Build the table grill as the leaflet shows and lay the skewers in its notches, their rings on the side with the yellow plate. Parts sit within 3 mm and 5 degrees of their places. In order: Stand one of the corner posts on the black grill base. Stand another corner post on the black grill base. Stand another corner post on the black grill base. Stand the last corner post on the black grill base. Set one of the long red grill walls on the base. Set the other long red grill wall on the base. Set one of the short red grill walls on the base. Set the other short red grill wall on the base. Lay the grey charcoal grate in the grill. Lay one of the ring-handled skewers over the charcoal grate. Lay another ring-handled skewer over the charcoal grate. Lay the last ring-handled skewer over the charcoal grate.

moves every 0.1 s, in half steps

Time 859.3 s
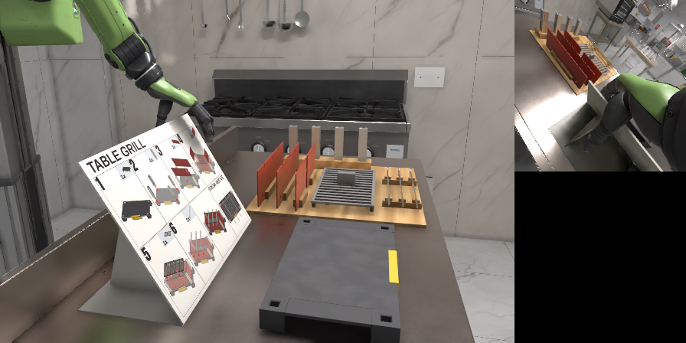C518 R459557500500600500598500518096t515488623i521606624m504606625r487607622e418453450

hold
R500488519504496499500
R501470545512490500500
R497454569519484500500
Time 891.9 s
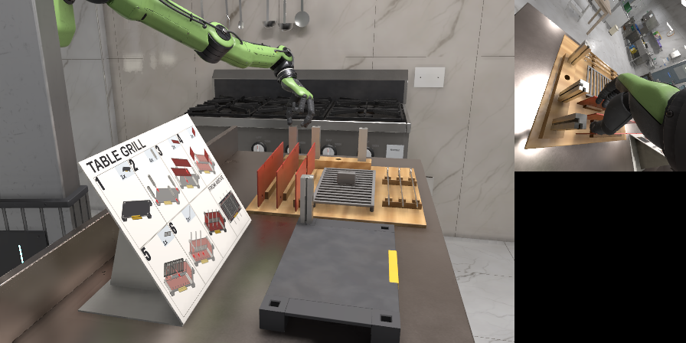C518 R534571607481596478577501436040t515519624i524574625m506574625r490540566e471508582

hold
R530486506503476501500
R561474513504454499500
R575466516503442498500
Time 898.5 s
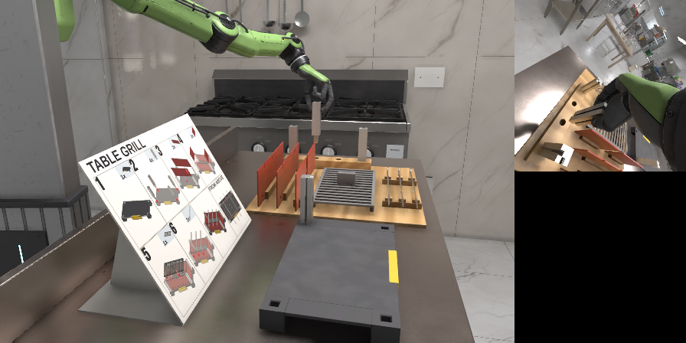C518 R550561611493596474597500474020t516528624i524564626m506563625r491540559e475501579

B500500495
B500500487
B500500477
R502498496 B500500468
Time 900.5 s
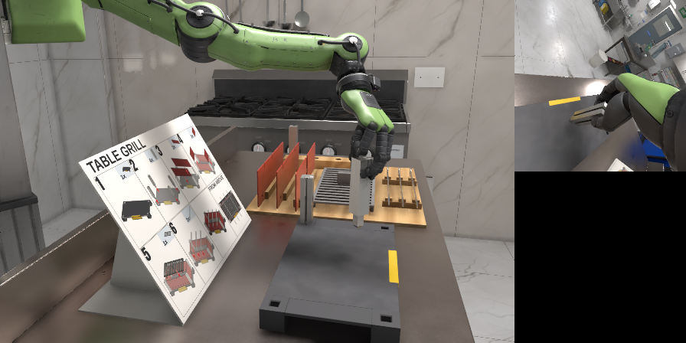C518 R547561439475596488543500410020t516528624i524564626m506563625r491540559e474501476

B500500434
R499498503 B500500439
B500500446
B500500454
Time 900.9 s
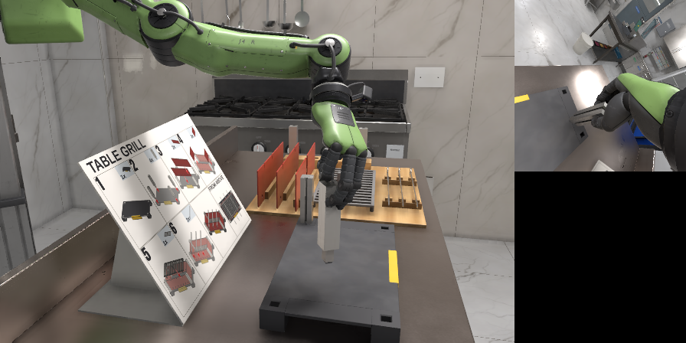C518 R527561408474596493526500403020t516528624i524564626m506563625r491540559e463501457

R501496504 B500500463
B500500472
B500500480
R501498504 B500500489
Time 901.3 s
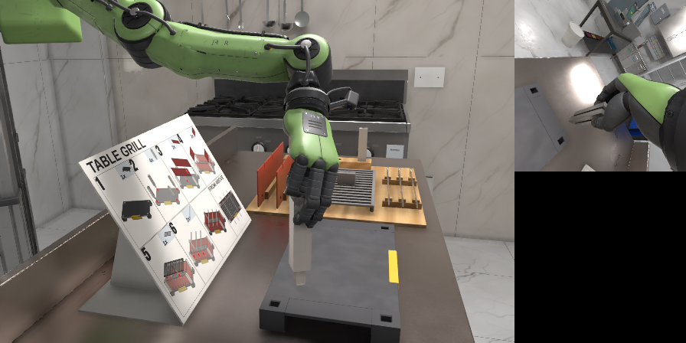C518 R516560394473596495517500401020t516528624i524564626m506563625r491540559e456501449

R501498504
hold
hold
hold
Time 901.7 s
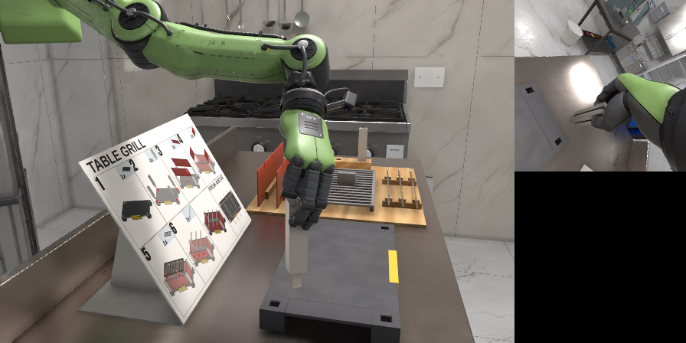C518 R515560394473596496517500401020t516528624i524564626m506563625r491540559e456501448

hold
hold
R484496520500522500500
R469492537500544500500
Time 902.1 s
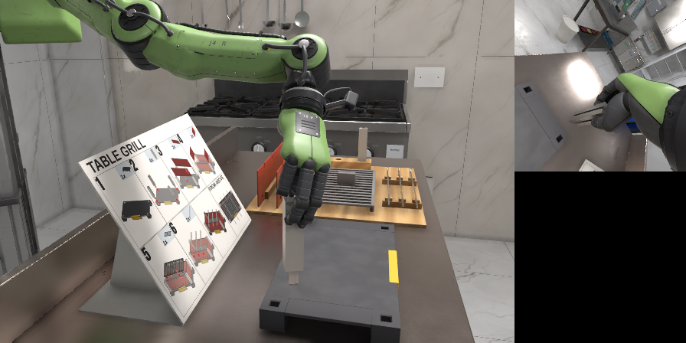C518 R514560395473596497511500401020t516528624i524564626m506563625r491540559e456501449

R464492547500554500500
R467492545500552500500
R480492532500534500500
R490494514498516501500
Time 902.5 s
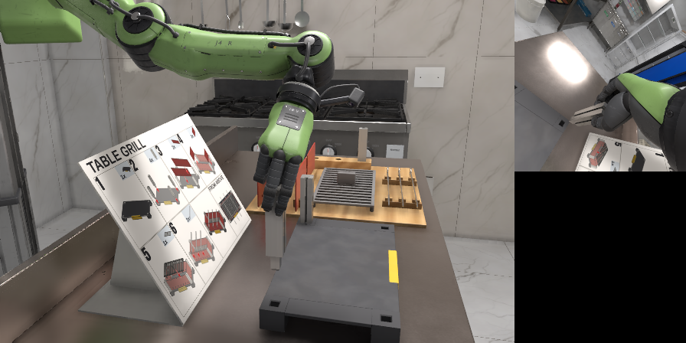C518 R508559404474596506477500403020t516528624i524564626m506563625r491540559e457502451

hold
hold
hold
hold
R501500502
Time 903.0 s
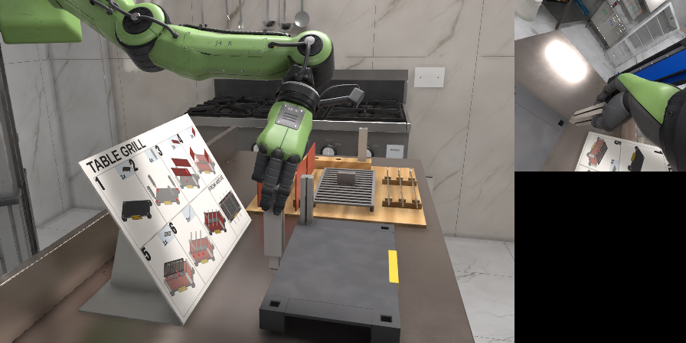C518 R508559404474596506476499403020t516528624i524564626m506563625r491540559e456502451

R501510502e501510502
R500526500e500526500
R500540500e500540500
R500546500e500544500
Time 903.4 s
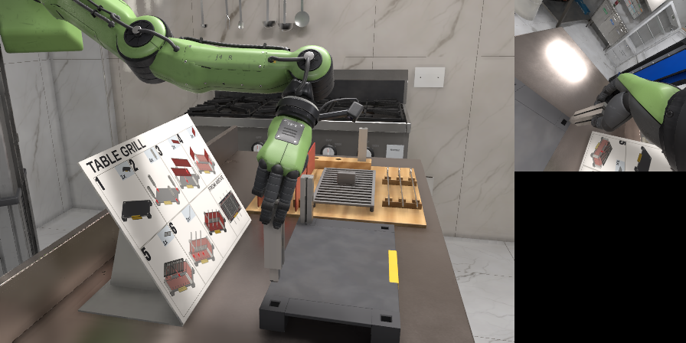C518 R508564404474596506476500403020t516528624i524564626m506563625r491540559e457507451

R500544500500500500500e500544500
R501534502e500538500
R501516502e500522500
hold
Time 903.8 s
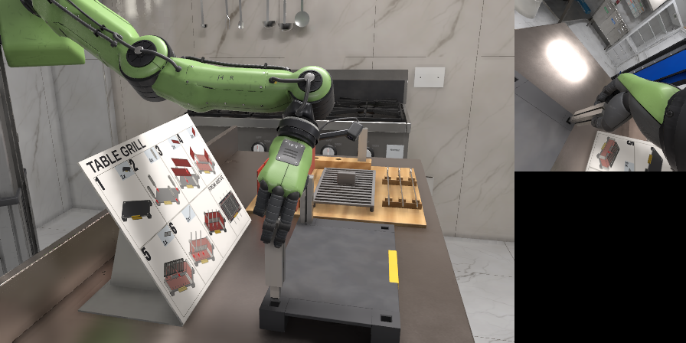C518 R508572404474596506476500403020t516528624i524564626m506563625r491540559e457515451

hold
R498498501
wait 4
R498498501
R497498502
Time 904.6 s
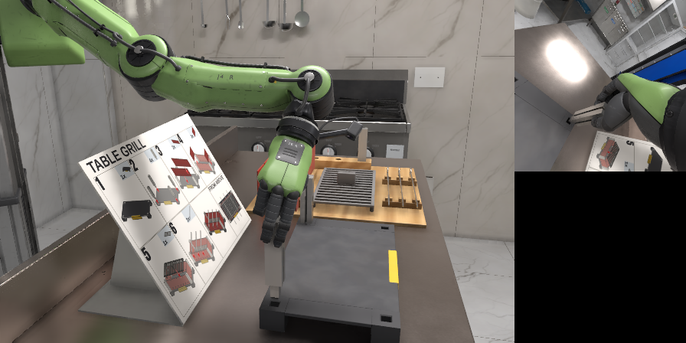C518 R508572404474596506476500403020t516528624i524564626m506563625r491540559e457515451

hold
hold
R497498499500500500500
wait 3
R498502501
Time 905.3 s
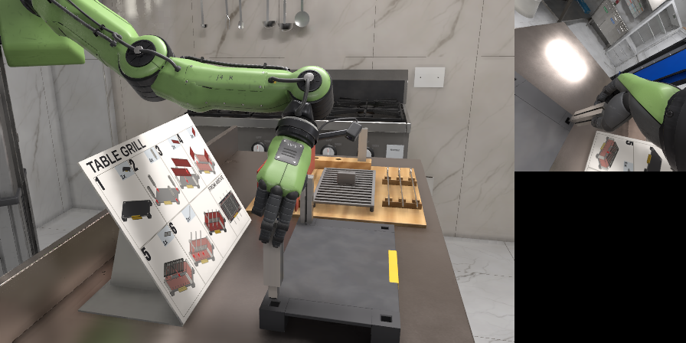C518 R508572404473596506476499403020t516528624i524564626m506563625r491540559e456515450

R498512501e500516500
R499530503e500532500
R501540502e500542500
R500540500e500544500
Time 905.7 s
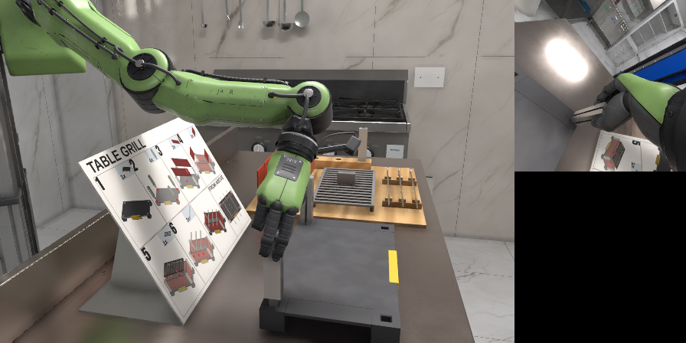C518 R508579404473596506476499403020t516528624i524564626m506563625r491540559e456521451

R500530500e499536498
R500514500e499520498
R498502501
hold
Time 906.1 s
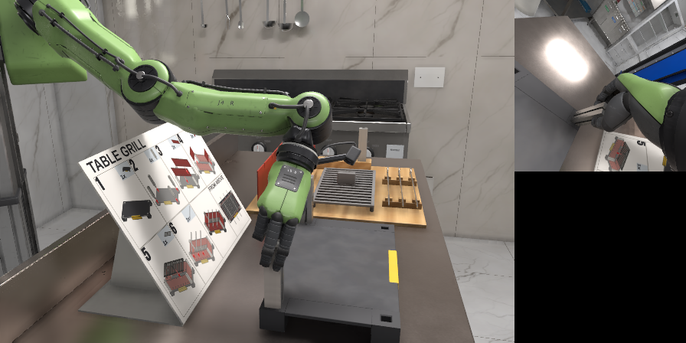C518 R508582404473596506476499403020t515528624i524563626m506563625r491540559e456525450

hold
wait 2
R498492501e500492500
R500476500e500478500
R500464500e500466500
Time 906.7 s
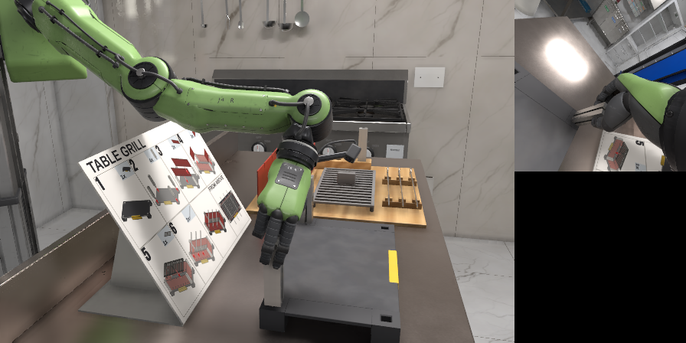C518 R508581404473596506476499403020t515528624i524563626m506563625r491540559e456523450

R498464501e500466500
R498476501e500478500
Re500494500
hold
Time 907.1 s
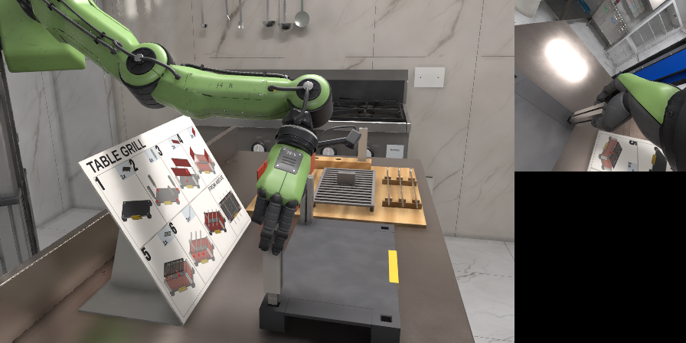C518 R507575404473596506476499403020t515528624i524563626m506563625r491540559e456518450

hold
hold
hold
hold
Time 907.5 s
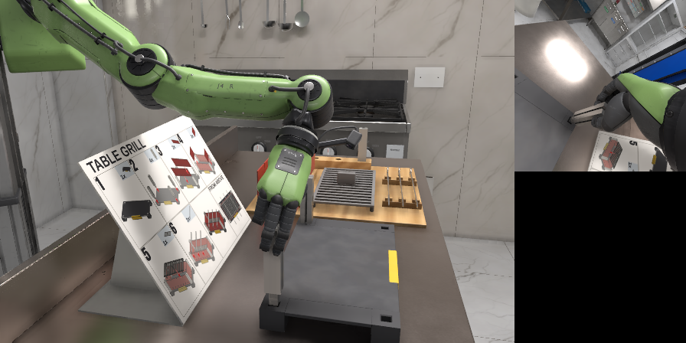C518 R508575404473596506476499403020t515528624i524563626m506563625r491540559e456519450

R498498501
R498502501
R498504501
R498504501e500508500
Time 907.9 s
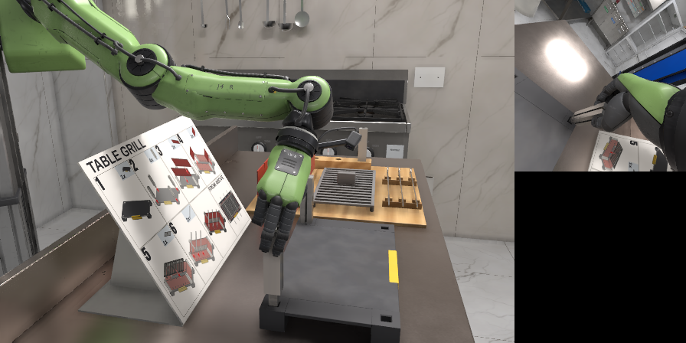C518 R508576404473596506476499403020t515528624i524563626m506563625r491540559e456519451

R498504501e499510498
R500506500e499510498
R500506500e500510500
R500508500e500510500
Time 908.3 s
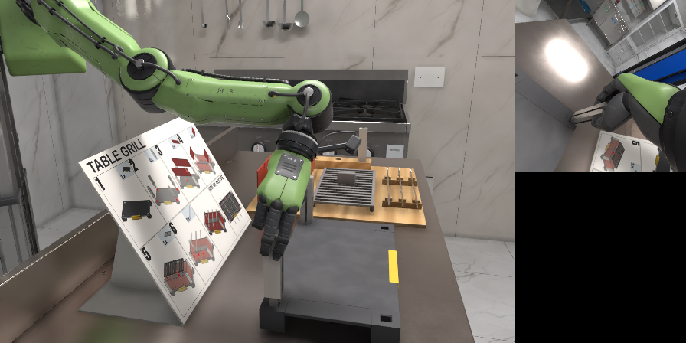C518 R508577404473596506476499403020t515528624i524563626m506563625r491540559e456521450

R499506503e500510500
R498508501e500510500
R498508501e500510500
R498508501e500512500
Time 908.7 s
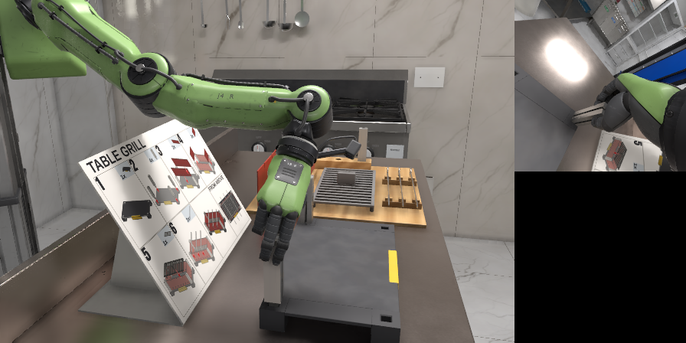C518 R508579404473596506476499403020t515528624i524563626m506563625r491540559e456523451

R501506502e500510500
R500506500e500510500
R498504501
R498504501
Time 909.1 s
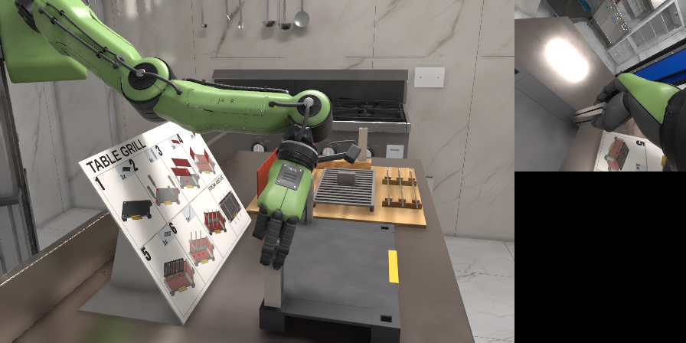C518 R508581404473596506476499403020t515528624i524563626m506563625r491540559e456524450

R498504501
hold
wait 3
R500502500t502512497i499494498m500494498
Rt500501500i500499500m500499500
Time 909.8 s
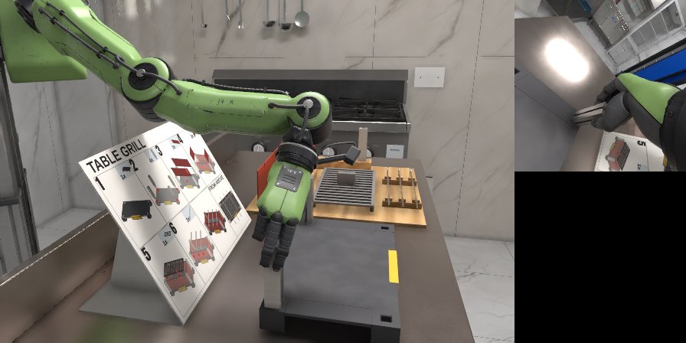C518 R508582404474596506476500403021t515527624i524563626m507563625r491540559e456525451

Rt500499500i500501500m500501500
Rt500498500i500503500m500503500
Rt500497500i500504500m500504500
Rt500494500i500508500m500507500r500500502
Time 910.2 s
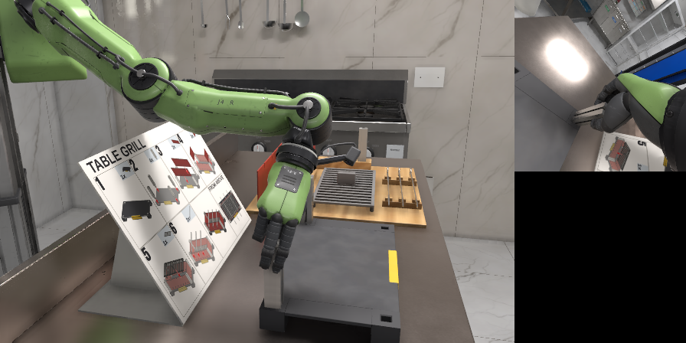C518 R508582404474596506476500403028t515524625i524567626m507567625r491540559e456525451

Rt500493500i500508500m500508500r500500504
Rt500496500r500500505
Rr500500504
Rr500500503
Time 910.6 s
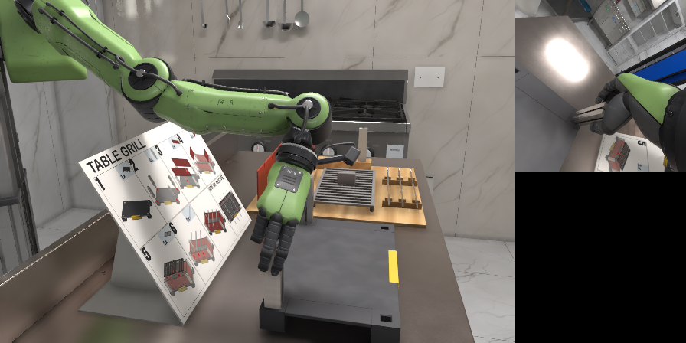C518 R508582404474596506476500403040t515519625i524574626m507574625r491540565e456525451

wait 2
R498498501
R498490501
R500474500e499482498
R500460500e499464498
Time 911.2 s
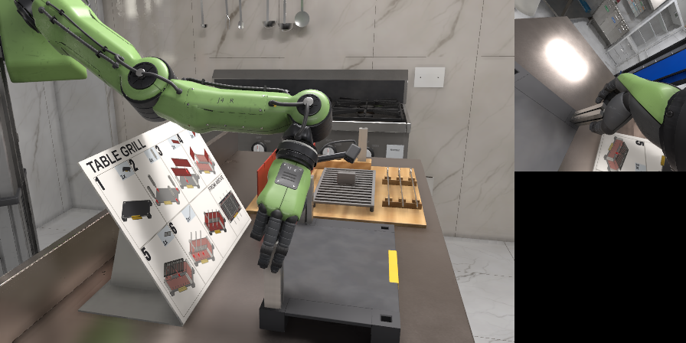C518 R508580404473596506476499403040t515519625i524574626m507574625r491540565e456523450

R498452501e500454500
R497456502e498456501
R499470503e498468501
R500488500
